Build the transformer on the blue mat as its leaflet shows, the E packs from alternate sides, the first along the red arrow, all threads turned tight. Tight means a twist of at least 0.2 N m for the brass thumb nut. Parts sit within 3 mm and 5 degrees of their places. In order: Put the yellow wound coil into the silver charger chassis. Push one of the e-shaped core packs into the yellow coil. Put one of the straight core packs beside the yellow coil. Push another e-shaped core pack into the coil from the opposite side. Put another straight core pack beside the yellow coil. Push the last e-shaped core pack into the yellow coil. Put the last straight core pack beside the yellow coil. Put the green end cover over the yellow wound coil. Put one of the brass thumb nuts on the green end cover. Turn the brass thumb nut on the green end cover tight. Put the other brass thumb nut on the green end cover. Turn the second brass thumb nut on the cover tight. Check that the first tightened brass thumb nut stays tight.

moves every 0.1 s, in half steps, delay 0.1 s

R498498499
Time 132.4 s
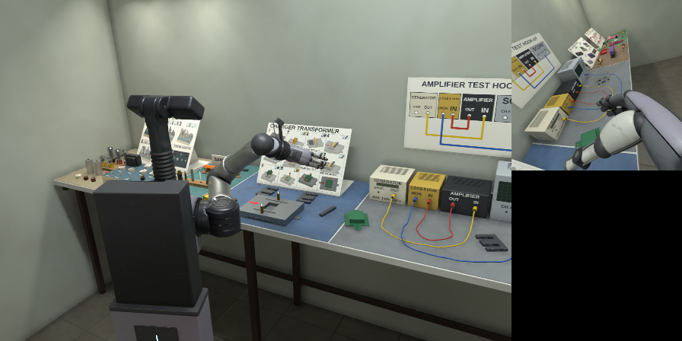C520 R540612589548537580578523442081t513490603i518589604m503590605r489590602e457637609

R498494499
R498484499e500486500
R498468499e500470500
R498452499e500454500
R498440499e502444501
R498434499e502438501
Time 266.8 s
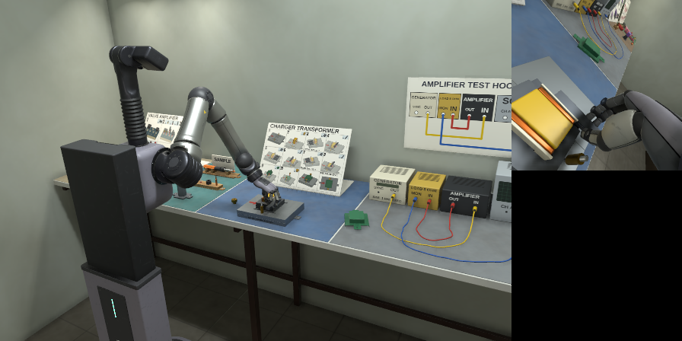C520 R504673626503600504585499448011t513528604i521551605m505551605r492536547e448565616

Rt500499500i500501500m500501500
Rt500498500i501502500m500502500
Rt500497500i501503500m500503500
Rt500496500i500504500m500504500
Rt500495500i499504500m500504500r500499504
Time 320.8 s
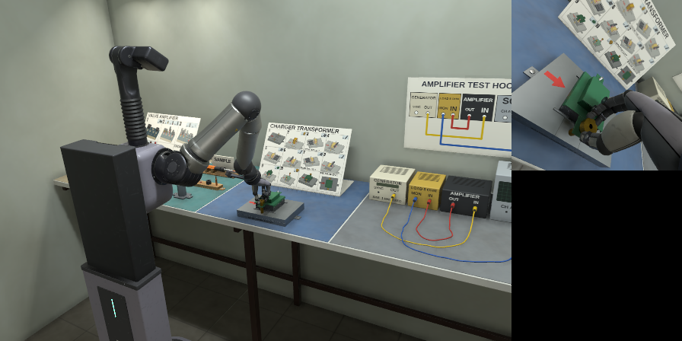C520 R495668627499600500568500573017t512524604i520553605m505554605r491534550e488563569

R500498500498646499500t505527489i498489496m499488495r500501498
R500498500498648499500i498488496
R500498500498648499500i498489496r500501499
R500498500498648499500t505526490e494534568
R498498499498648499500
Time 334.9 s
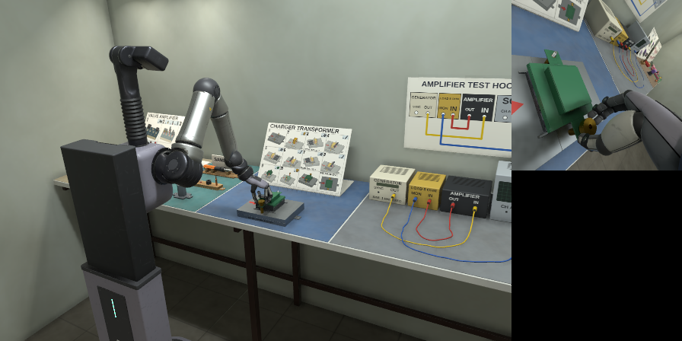C520 R495669627499600500599501489023t513521605i520557606m505556606r491534555e455556605

Rt500507498i500497499m500497498
Rt502518494i499492497m500492496r500500498
Rt503529488i498487495m499487494
Rt504532485i498485494m499486493r500500497
R502496501501516498500i498484495m499485494
R502496501501558498500t505531486m500485493r500500498e527512502
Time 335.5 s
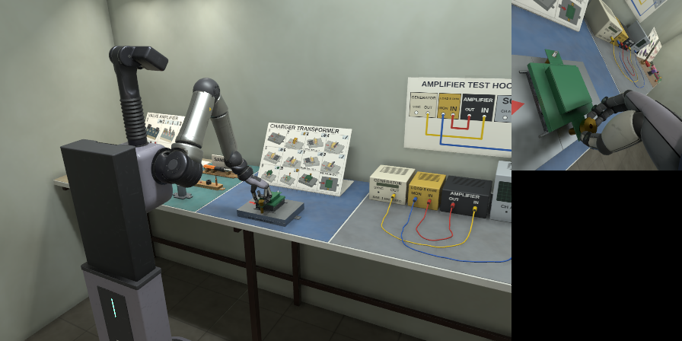C520 R495669627499600500599501489016t512524604i521553605m505553605r491534553e455556605

R502496501501600498500r500500498
R501498498498632499500t507530486i497487495m499486493r500500498e564536506
R499498497497630501500t510527490i497491497m498488495r500500498
R498498499499594504500t513521493i497495498m498491497r500501498
R498498499499552502500t515516496i497497499m500494498r500501498
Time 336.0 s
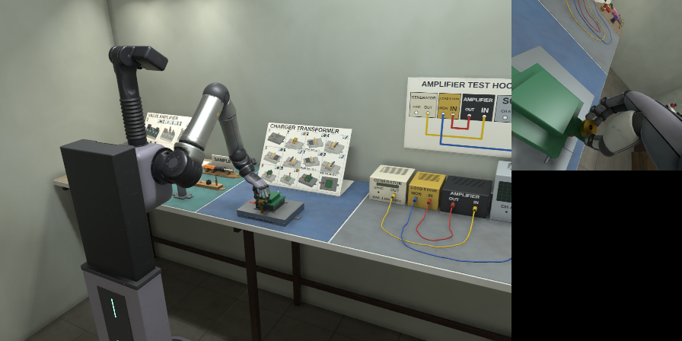C520 R495669627500600500570500428015t505525603i521551605m505553605r492534550e463561607

Rt514513497i498498499m500495498r500501498
Rt512511498i499498500
Rt511512497i499496498m499494497r500501499
Rt510515496i499493498m499494498
Rt504507499i499497499m500498499
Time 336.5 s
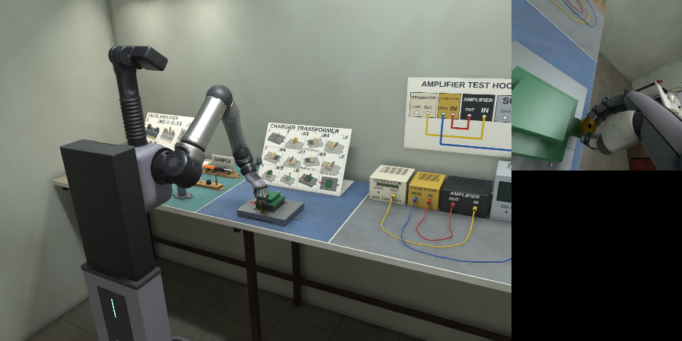C520 R494669627500600500559500419017t510523604i520554605m505553604r491536547e465563607

Rt499500500i500501500m501501500r500499500
Rt500498500i500502500m501503500
Rt501497500i500503500m500504500
Rt501496499i500504500m500505500
Rt502496499i500505500m500505500r500500503
Rt503497500r500499505
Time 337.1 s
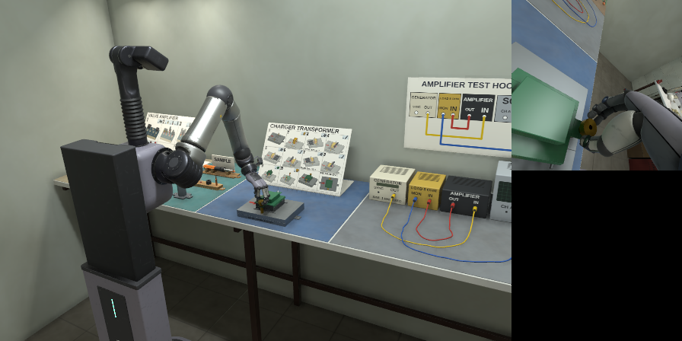C520 R495669627500600500558500419025t509520604i520557605m505557605r491535547e465563607

Rr500498505
R498484499500498500500t502498501i500503500m500503501r500499505
R498464499503496499500i500502500
R498452499504488495500
R496454499507478492500
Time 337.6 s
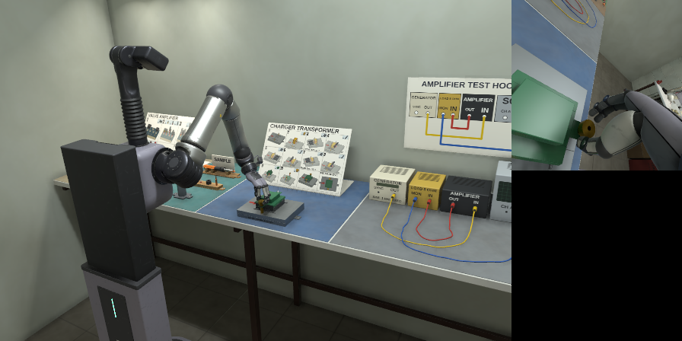C520 R495667627500600500559500419034t512516605i520562605m506562605r492533554e465562606

R496458499510468489500r500500501e464460470
R494462498511464487500e460458470
R494462498512462485500e454460470
R494462498511460483500e448462474
R496462499511460483500
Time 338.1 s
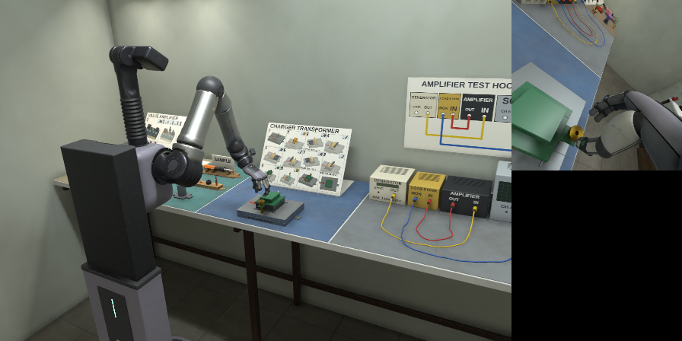C520 R495658627506600507574500433034t512515605i520562605m506563606r491533555e458553600

R498462499510462480500
R499462497509462482500
R497464497507464481500
R496468499506468483500
R496474499505474487500
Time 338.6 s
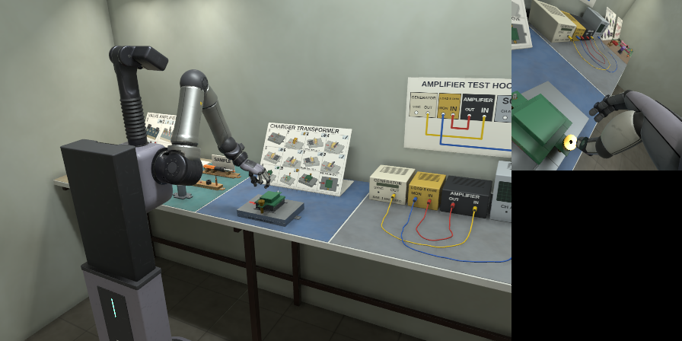C520 R495651627516597517589494455034t512515605i520562605m506563606r491533555e445547596

R496482499503484491500
R498490499
hold
hold
hold
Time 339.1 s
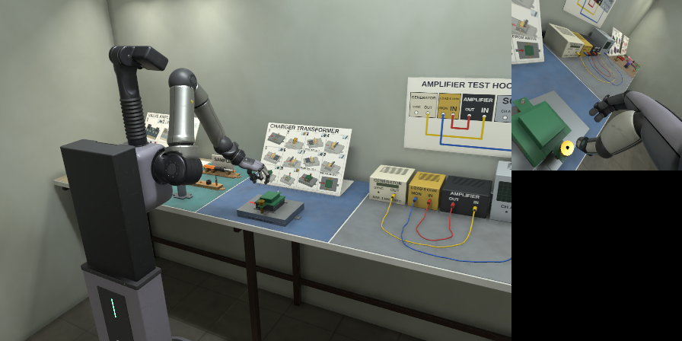C520 R495647627520596522593489465034t512515605i520562605m506563606r491533555e438546595

B500501500
B499507500
B498518500
B497530500
B497541500
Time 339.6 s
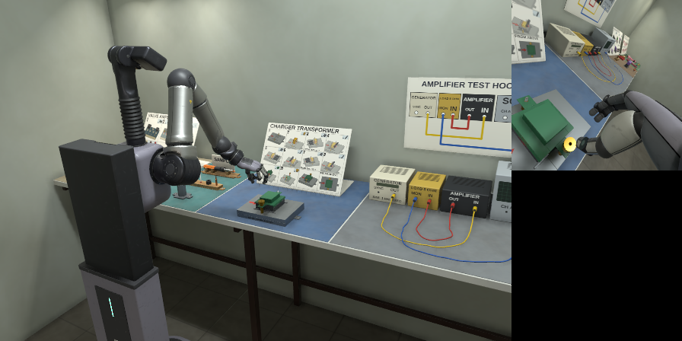C520 R492648629519596522593489465034t512515605i520562605m506563606r491533555e435546596

B496551500
B495558500
B493564500
B493567500
B493570500
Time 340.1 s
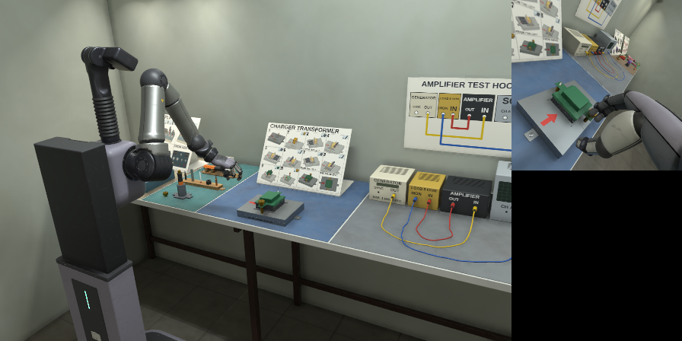C520 R465647641520596522593489465034t512515605i520562605m506563606r491533555e411546607

B494569500
B494567500
B494562500
B495556500
B496548500
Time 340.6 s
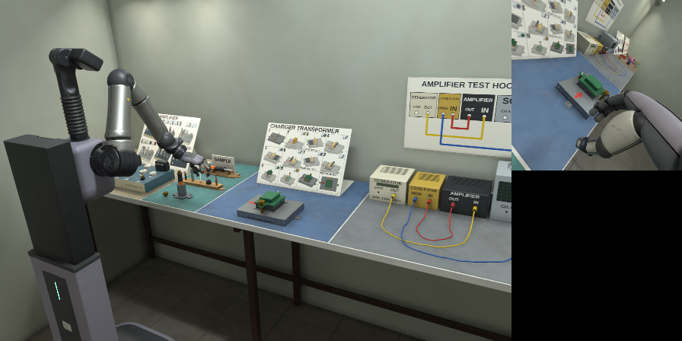C520 R433647656520596522593489465034t512515605i520562605m506563606r491533555e380546622

B497538500
B497528500
B498516500
hold
hold
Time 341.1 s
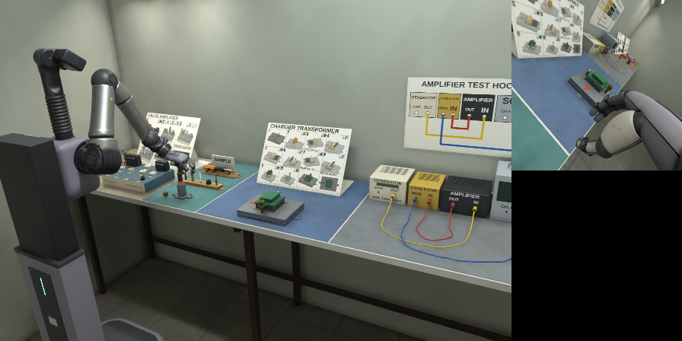C520 R419647663520596521593488465034t512515605i520562605m506563606r491533555e363546630

hold
hold
hold
R488498508498490499500e507498494
R481500516497480497500e515496488
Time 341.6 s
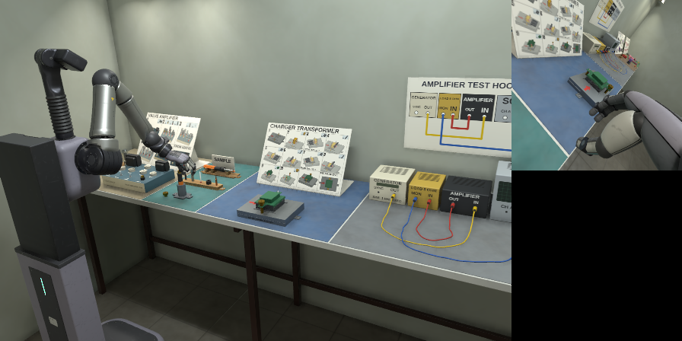C520 R420647663520596522593489465034t512515605i520562605m506563606r491533555e363546630

R471500526495468496500e521494484
R463500536493460495500e525494484
R459498542494454493500e527494484
R459498549494452493500e533498487
R460498551494450493500e538500489
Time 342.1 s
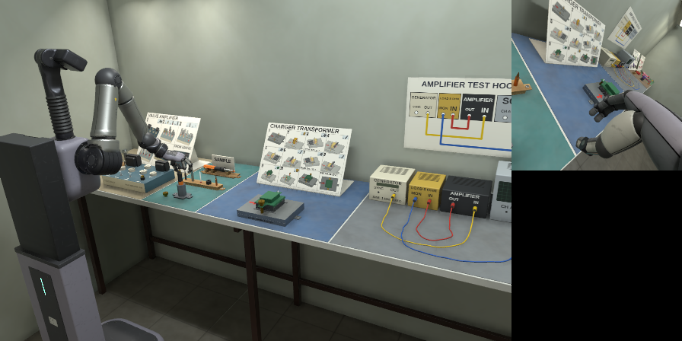C520 R414647669518596522598485489034t512515605i520562605m506563606r491533555e367545628

R460498551494450493500e542502490
R458498551494450493500e546504491
R459500549494452493500e548506492
R457500546496452494500e552510492
R458498544496452492500e552512492
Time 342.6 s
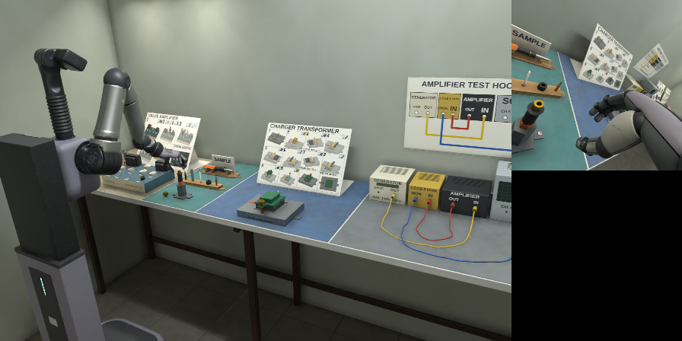C520 R406647679514596523595480523034t512515605i520562605m506563606r491533555e375545626

R457498542496450492500e555514490
R456498539496450492500e554516492
R455500536496450492500e554518492
R455500535496452492500e554520492
R453498534498452493500e555522490
